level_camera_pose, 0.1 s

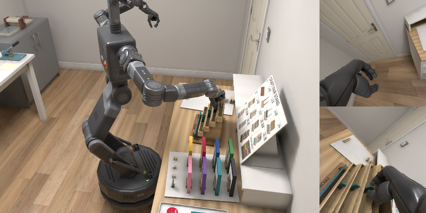R 303 939 1363, 24 97 4, 33 -12 94, 7, tips 15 31 124, 15 63 126, 6 44 71, -10 41 64, -21 39 58. L -55 767 2171, 1 100 0, -94 0 -35, 16, tips 15 -31 124, 24 -62 126, 6 -63 125, -10 -40 66, -21 -39 60. Base. Camera 1128, -1 57 82, 100 1 0
R576735591524597504533488594007t500500500i500500500m500500500r500500500l500500500 L486692793501600500406500465016t500500500i500500500m500500500r500500500l500500500 B500500500

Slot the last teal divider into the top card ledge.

R576734591524597504533488594006i500499500m500500502r500499501 Ll500501500
